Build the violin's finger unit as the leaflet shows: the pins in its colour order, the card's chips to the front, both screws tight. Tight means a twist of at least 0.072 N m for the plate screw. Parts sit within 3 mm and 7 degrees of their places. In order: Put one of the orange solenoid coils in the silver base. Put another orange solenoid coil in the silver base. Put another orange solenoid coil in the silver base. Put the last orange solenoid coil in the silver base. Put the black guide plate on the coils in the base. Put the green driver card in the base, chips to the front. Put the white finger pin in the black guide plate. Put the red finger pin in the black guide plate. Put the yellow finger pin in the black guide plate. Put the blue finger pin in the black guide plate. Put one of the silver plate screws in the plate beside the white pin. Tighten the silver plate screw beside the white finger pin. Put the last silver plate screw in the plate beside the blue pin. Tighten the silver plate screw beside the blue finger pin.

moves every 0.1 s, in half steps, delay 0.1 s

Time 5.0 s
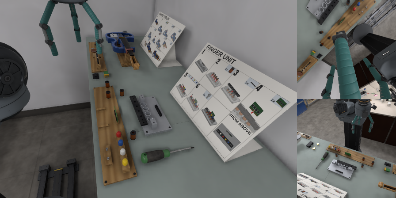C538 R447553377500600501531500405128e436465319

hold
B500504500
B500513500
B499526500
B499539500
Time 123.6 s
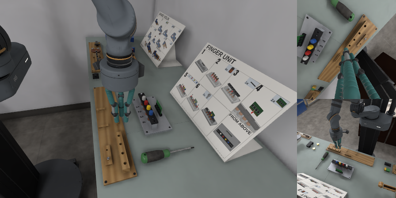C538 R484596344500600501521500402019e448476340

R484510443499412502500e489506459
R484522443499410502500e497516457
R482534442500410500500
R483546445502416501500
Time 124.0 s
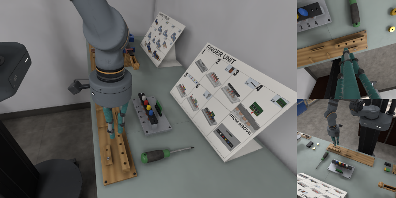C538 R481600331500600500578500437019e445478330

R486552451500424500500
R491548463500442500500
R491540475500462500500
R496528486500480500500
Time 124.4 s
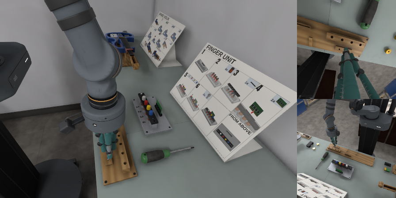C538 R478610322499600500599501483019e449484323

R498516495498492499500
hold
hold
R499500502
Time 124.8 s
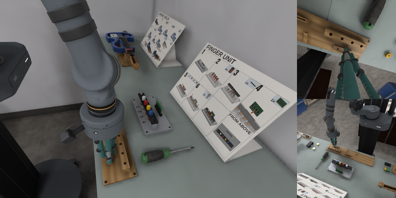C538 R478614321499600500599500489019e451487322

hold
hold
hold
R500502500
R500506500501500498500
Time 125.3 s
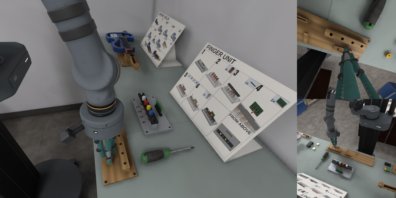C538 R478614321500600500599500489019e451487322

R500512500
R500514500
R500512500
R501506498
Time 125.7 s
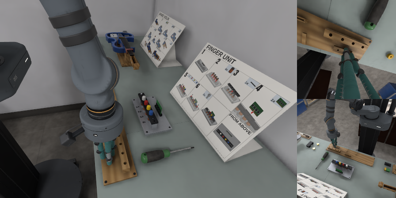C538 R477616321500600500599500489019e452488322

hold
R500502500500500500481
hold
hold
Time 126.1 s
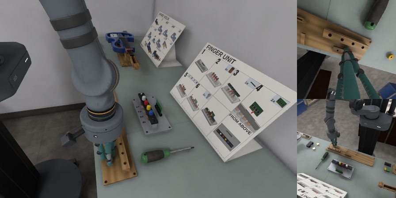C538 R478617321500600500599500489016e453489321

hold
hold
hold
hold
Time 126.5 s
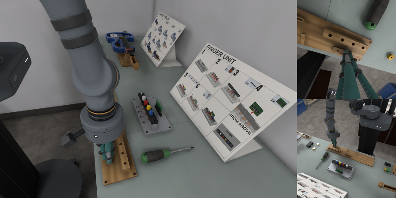C538 R478617321500600500599500489008e453489321

hold
R500498500
R500490500
R502478501500498500500
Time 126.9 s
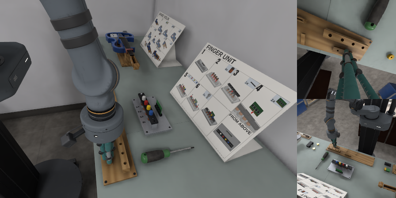C538 R478617321500600500599500489008e453489321

R508458509500490500500
R519442520500478500500
R537436537500460500500
R553440553501442503500
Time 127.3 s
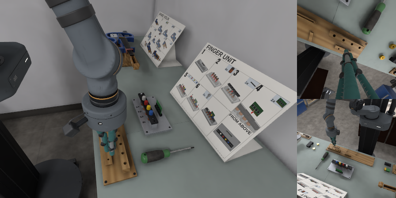C538 R481606324501600500600499501008e448483323

R568458566501426503500
R579478576500418500500
R581494580500414500500
R581500580501414498500
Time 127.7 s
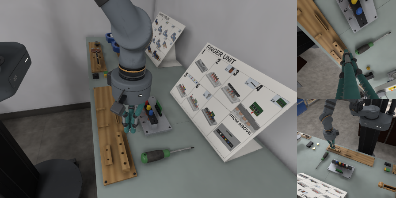C538 R496598339499600500584501555008e452482332

R576506573501418498500
R568510566501428498500
R552520550502444497500
R534526533502462497500
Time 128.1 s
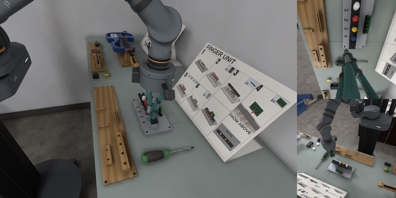C538 R511600354499600500540501592007e463491344

R518522517501480498500
R506514506
R502506501
hold
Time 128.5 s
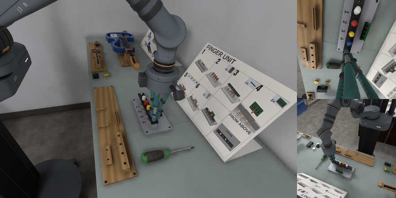C538 R514605357499600500528500596007e468496347

hold
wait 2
R500502500
R501506498499500497500
R501510498
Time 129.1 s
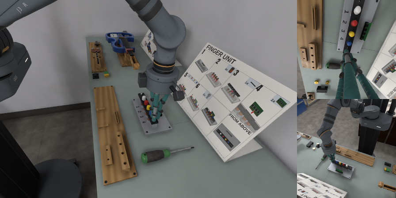C538 R514605357500600500528500596008e468496347

R500514500
R500514500
R500512500
R500508500
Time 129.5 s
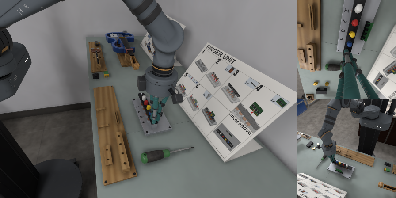C538 R514608357501600500528500596008e468497347

hold
R500502500
hold
hold
R500504500500546500500
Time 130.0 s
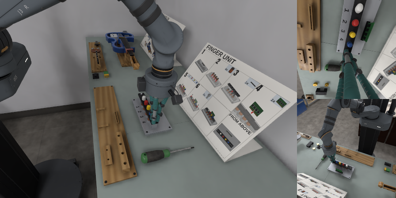C538 R514608357501600500528500596008e468497347

R500504500500592500500
R500504500500610500500
R500504500497612501500e501506503
R500504500499612502500
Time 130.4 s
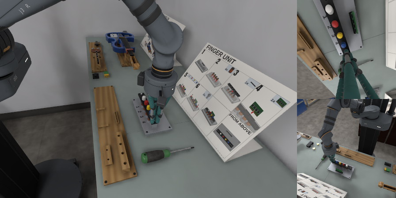C538 R514608357501600500580499560008e469497348

R500504500500612500500
R500504500497612501500
R500504500499612502500
R500504500499612502500
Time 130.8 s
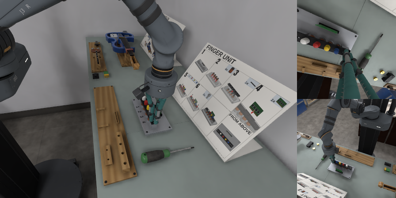C538 R514608357501600500598499480008e469497348

R500504500499610502500
R500504500497610501500
R500504500499612502500
R500504500500612500500
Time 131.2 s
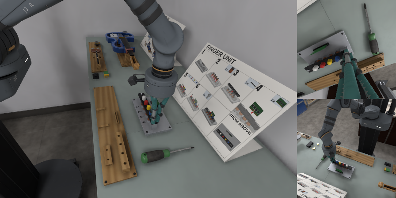C538 R514608357500600500551500414008e470496349

R500504500500612500500
R500504500499612502500
R500504500499612502500
R500504500499612502500
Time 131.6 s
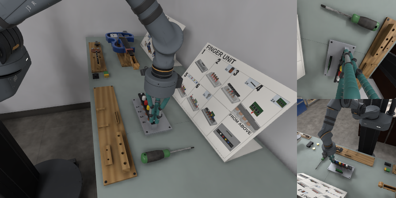C538 R514608357500600500470501405008e470495350

R500504500499610502500e502502501
R500504500499610502500
R500504500497612501500
R500504500497612501500
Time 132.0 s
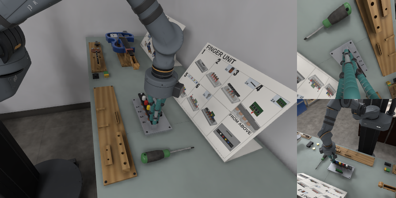C538 R514608357500600501409501458008e470495350

R500504500500610500500
R500504500500612500500
R500504500499612502500
R500504500500612500500
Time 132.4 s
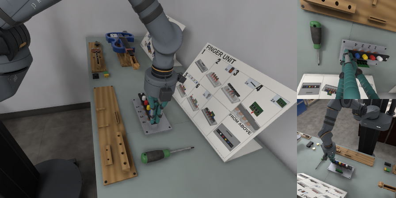C538 R514608357500600500408500540008e471494352

R500504500500612500500
R500504500499612502500
R500504500499604502500e503502504
R500504500497566501500
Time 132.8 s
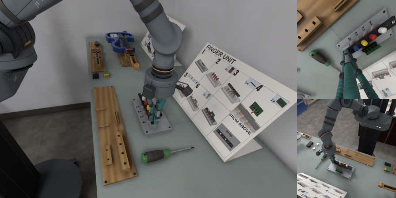C538 R514608357500600501468500595008e471493353

hold
R500504500498504499500
hold
hold
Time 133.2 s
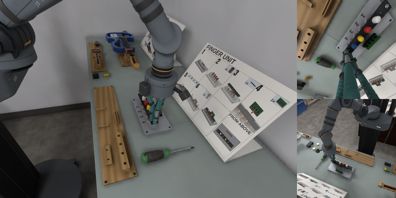C538 R514608357501600500486500599008e471493353

R500504500500500500511
hold
hold
hold
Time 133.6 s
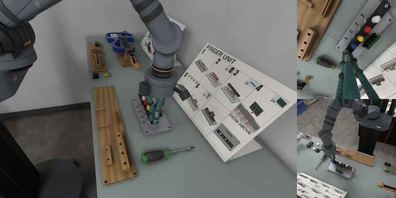C538 R514608357501600500487500599015e471493353

R500506500500490500500
R500502500500448500500
R500500500500404500500
R501500498500384500500
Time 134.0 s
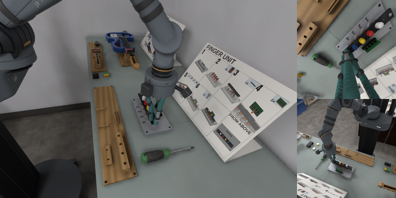C538 R514608358500600500462500592018e471493353

R498500499500380500500
R498500499500380500500
R499500502500380500500
R500500500502382501500
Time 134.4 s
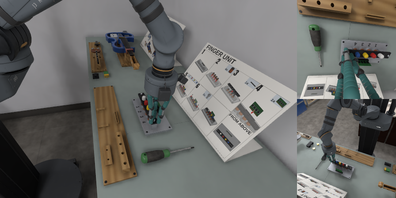C538 R514608357500600500404500528019e471493352

R500500500502382501500
R501500498503382499500
R500500500503382499500e495506488
R500500500500382500500
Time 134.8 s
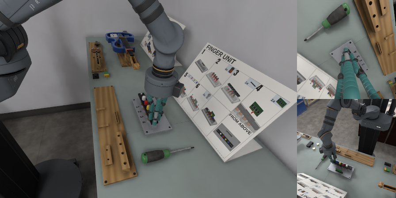C538 R514608357500600500418500442019e471494351

R501500498500380500500
R502500501502380501500
R499500502502382501500
R498500499502382501500
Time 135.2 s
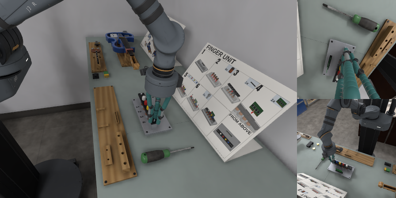C538 R515608357500600500495500400019e470495350

R500500500502380501500
R502500501500382500500
R500500500501382498500
R501500498502382501500
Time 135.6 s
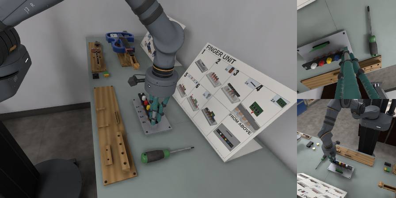C538 R514608357500600499575500434019e470496349

R501500498502382501500
R500502500500382500500
R500502500500390500481
R497500501500430500500
